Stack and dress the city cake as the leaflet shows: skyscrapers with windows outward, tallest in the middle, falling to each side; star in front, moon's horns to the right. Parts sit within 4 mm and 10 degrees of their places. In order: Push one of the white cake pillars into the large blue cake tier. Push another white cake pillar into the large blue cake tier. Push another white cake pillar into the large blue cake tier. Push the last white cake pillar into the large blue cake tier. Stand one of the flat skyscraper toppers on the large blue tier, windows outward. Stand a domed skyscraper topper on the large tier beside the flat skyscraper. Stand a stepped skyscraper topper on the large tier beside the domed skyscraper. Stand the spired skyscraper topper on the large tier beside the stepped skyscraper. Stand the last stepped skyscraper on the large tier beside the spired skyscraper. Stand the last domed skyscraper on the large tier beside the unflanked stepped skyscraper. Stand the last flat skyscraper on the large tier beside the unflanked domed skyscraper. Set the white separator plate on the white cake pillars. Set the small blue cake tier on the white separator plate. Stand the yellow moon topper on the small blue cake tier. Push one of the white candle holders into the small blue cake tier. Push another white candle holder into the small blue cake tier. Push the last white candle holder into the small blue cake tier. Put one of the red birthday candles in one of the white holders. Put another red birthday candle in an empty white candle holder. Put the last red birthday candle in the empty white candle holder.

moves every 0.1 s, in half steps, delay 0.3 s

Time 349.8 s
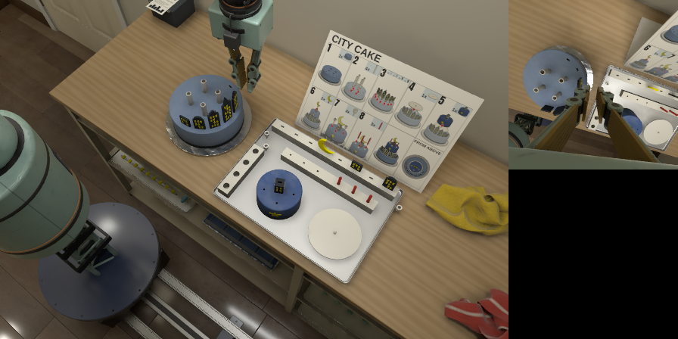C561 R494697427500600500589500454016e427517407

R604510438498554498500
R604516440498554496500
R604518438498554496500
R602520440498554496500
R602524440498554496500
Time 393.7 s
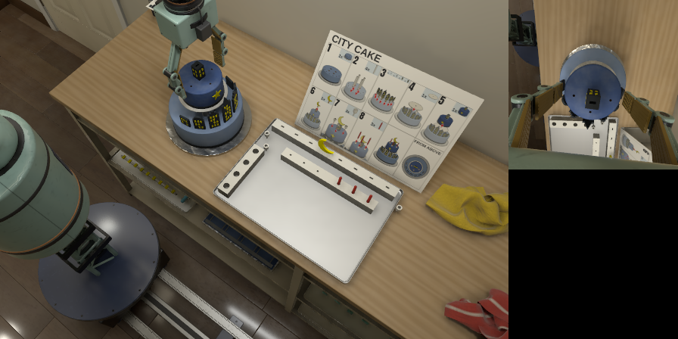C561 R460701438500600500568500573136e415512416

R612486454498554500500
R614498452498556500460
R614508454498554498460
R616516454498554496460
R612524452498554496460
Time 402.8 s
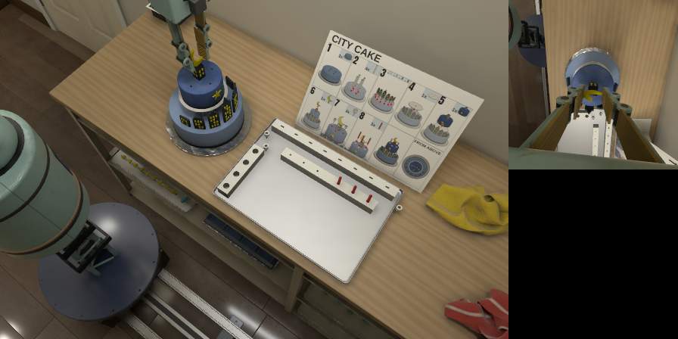C561 R460685439501600501568499573041e400502409

hold
hold
hold
hold
hold
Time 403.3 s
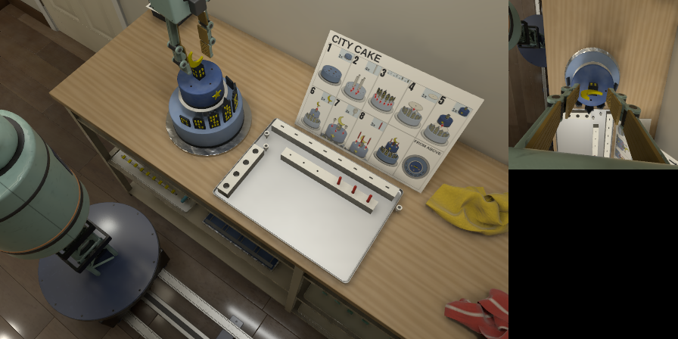C561 R459685439501600501568499573064e400502409

R500478500
R502454500
R508428494500504500500
R524420489500512500500
R549440478500524502500
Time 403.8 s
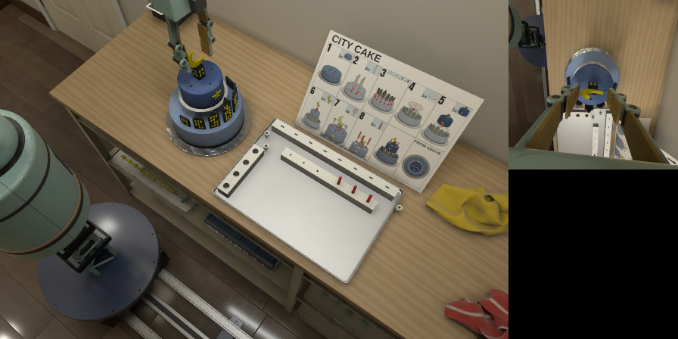C561 R460682439501600501568499573064e399502408

R571476467500534502500
R590526461500540502500
R592560458498544500466
R588586457498542500500
R582598461498540498500
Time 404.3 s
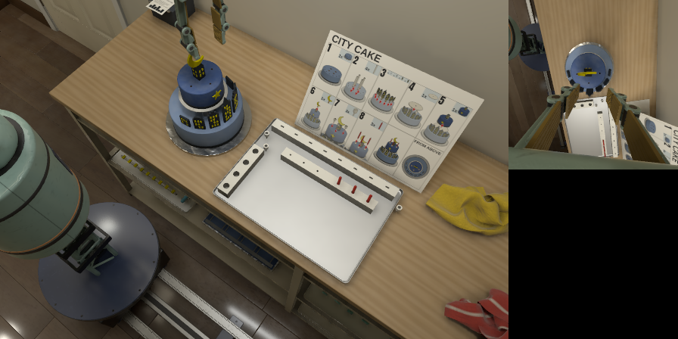C561 R471669433501600501581499559064e393498401

R573606463498536496500
R567614469498532496500
R561620470498530496500
R553626474498526496500
R543626480498522494500
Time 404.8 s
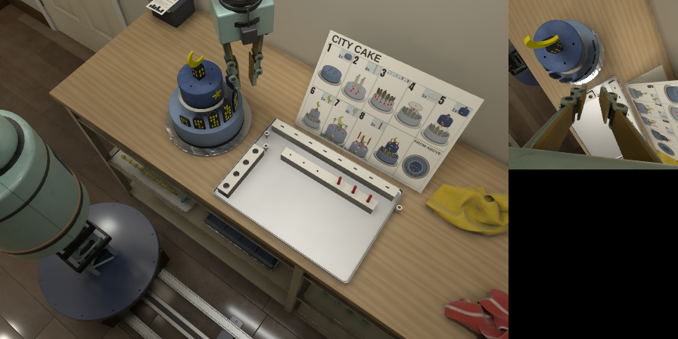C561 R492692423498600501596501527030e422512402

R533620483498516494500
R520600489498510494500
R512578492
R504552496500502494500
R500532498500502496500
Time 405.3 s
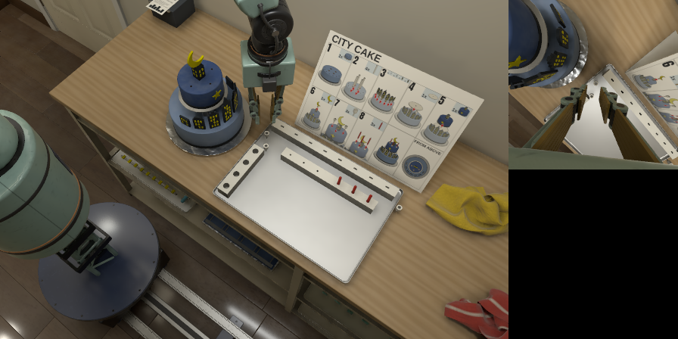C561 R504724418498600500600502508030e448534404

R500514500
hold
hold
hold
R498516500
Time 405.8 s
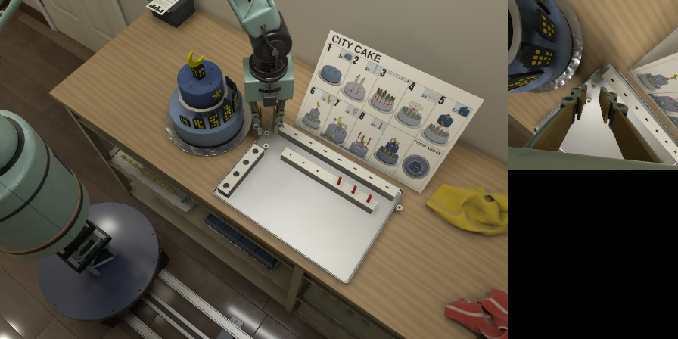C561 R505734417500600500600500506030e456543406

R496530500
R498540500
R500536500
R500528500
R500518500
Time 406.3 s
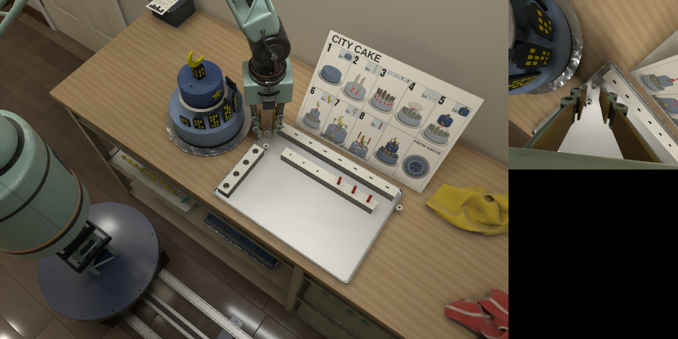C561 R505738417500600500600500506030e458545406

R500508500
hold
hold
R500498500500500500482
hold
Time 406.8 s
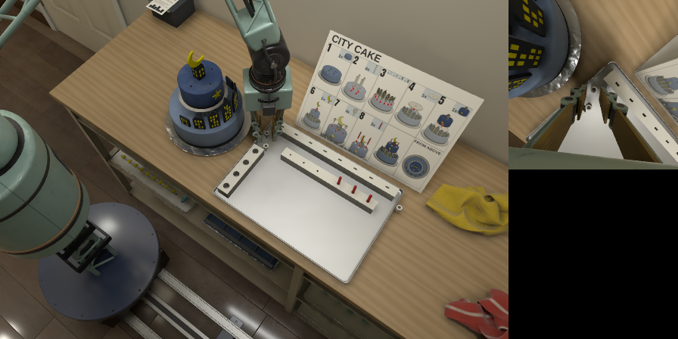C561 R505744417500600500600500506030e462550407

hold
hold
hold
hold
hold
R500500500500500500497
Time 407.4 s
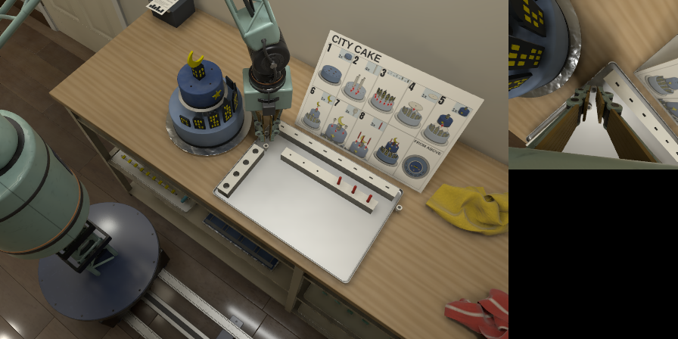C561 R505743417500600500600500506014e462549407

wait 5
R500478500
R500450502
R496416502500498500500
R490394504500494500500
R480376507500488502500
R468368511500480502500
R455372516500472502500
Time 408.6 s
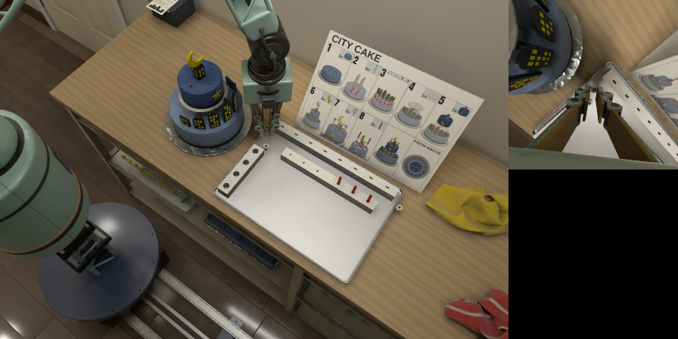C561 R504734418500600500600500506014e456542406

R441380520498464502500
R427394525498456504500
R419410529498450504500
R413432531500446506500
R411454531500444506500
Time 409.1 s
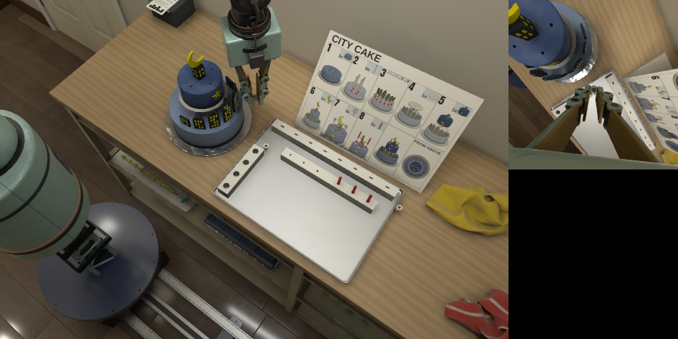C561 R495700421502600500596498527014e430518403

R425484525500452506500
R441504520500464504500
R466516511500478504500
R482518505
R496512502502498504500
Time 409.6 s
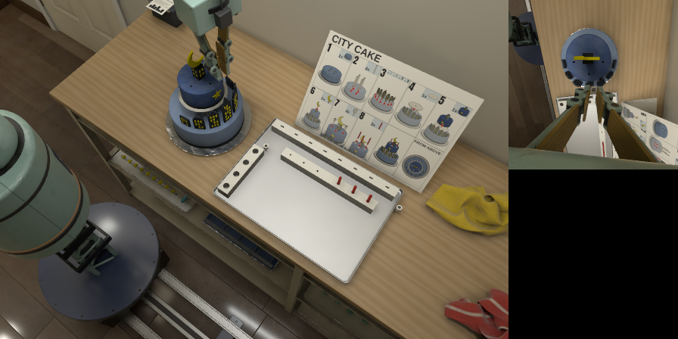C561 R472685429502600500572499569014e406504405

hold
hold
R500500500500500502500
hold
hold
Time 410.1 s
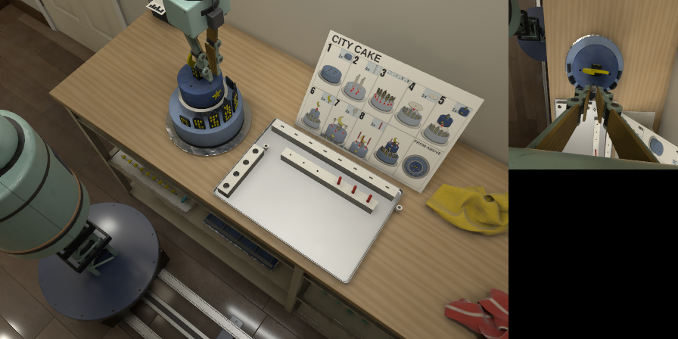C561 R469688430501600500567500574014e407505405

hold
R500504500
R500510500
R500512500
R500512500
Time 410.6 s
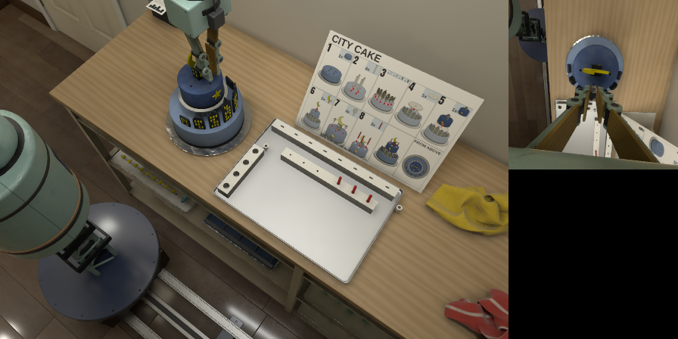C561 R469688430500600500567500574014e408505406

R500510500
R500512500
R500512500
R500512500
R498512500
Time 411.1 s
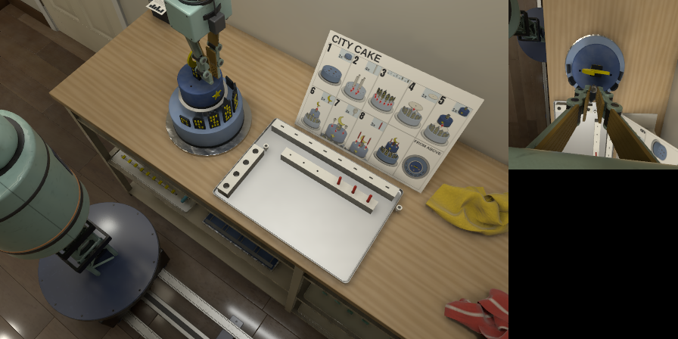C561 R469691430500600500567500574014e410506406

R498512500
R500512500
R500510500
R500510500
R500510500
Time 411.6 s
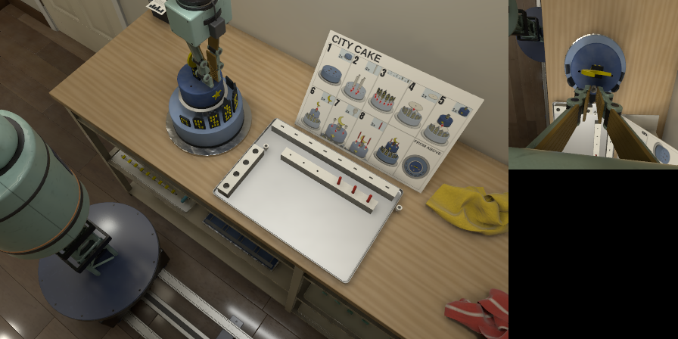C561 R469694430500600500567500574014e412508407

R500510500
hold
hold
R500500500
hold
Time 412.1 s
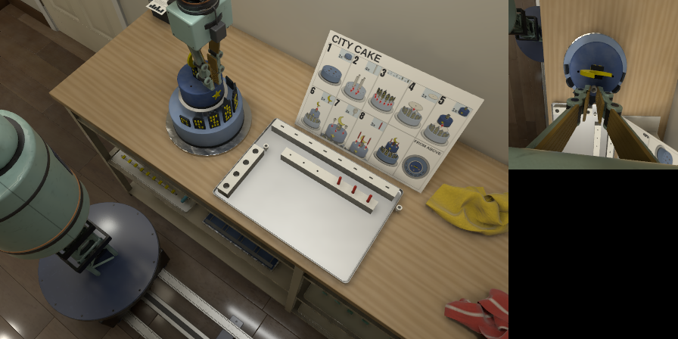C561 R469697430500600500567500574014e415509408

R500500500500500500510
hold
hold
hold
hold
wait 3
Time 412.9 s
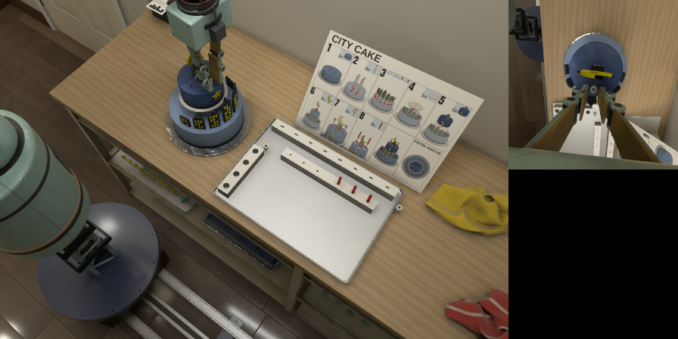C561 R469697430500600500567500574024e415509408

R508482494
R521464487500504500500
R549458470500510500500
R580468453500514500500
R606488438500518500500
R617502430500520500500
R621514429498522500500
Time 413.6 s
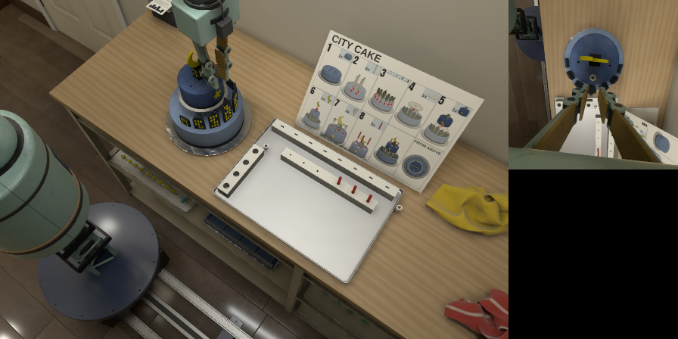C561 R476690426500600500571500571024e413507405

R621522427498522498500
R619528429498522496500
R619534429496522496506
R619538429496522496500
R619540429496520494500
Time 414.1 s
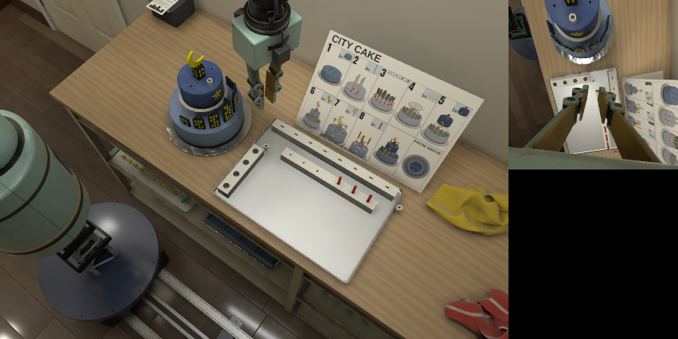C561 R506691408498600501583501556024e429516394

R617542428498520494500
R617544430498520494500
R617548430496520494500
R615550432496520494500
R613554432498520494500
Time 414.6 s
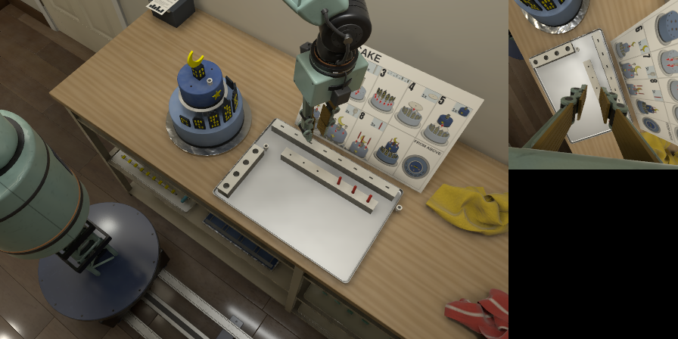C561 R537701389497600501592502540030e451534385

R613556430498520494500
R613560432498520492500
R611564436498520492500
R604568438496520492500
R596570444496518494500
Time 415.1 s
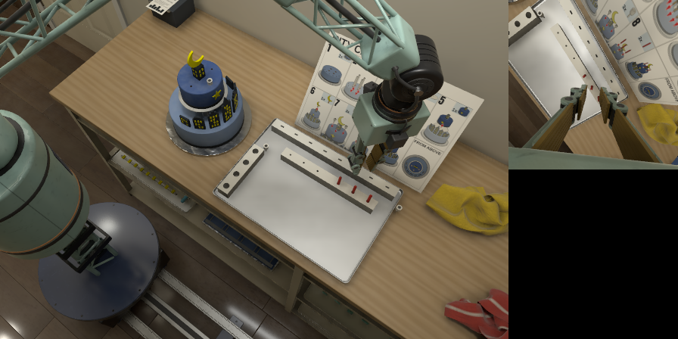C561 R569715370497600501598503520030e475564372

R574566457498512494500
R551558470498508492500
R529542483
R514526493498502492500
R504514498
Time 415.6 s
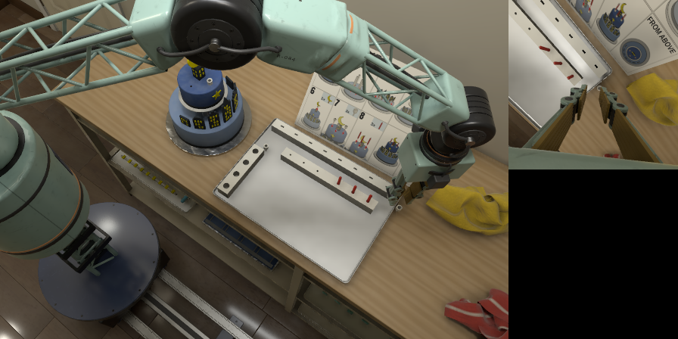C561 R590730358496600501600503507030e487589365

hold
hold
hold
R502514498
R502530498
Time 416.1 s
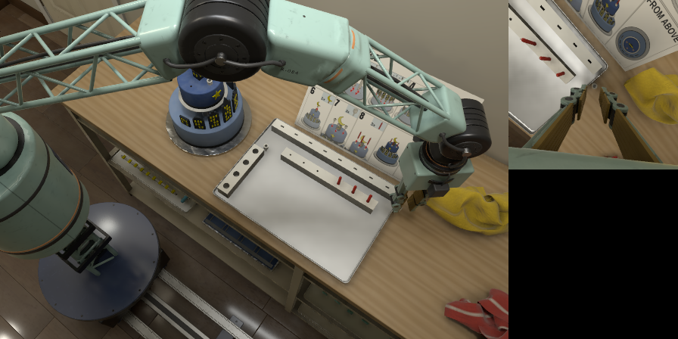C561 R592735356500600500600500506030e489594364

R502542500
R502538500
R500528500
R500516500
R500506500
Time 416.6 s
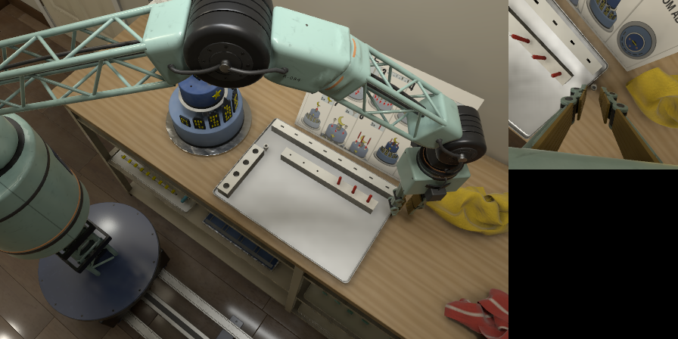C561 R593741356500600500600500506030e490598364

hold
hold
R500500500500500500482
hold
R500500500
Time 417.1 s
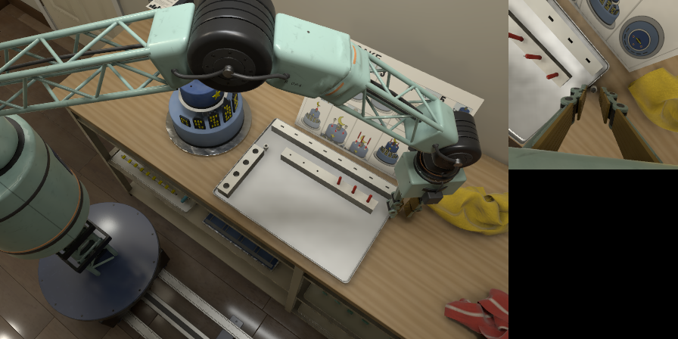C561 R593744356500600500600500506030e491600364

hold
hold
hold
hold
R500500500500500500496
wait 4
R500480500
R496456502
R480430511500504500500
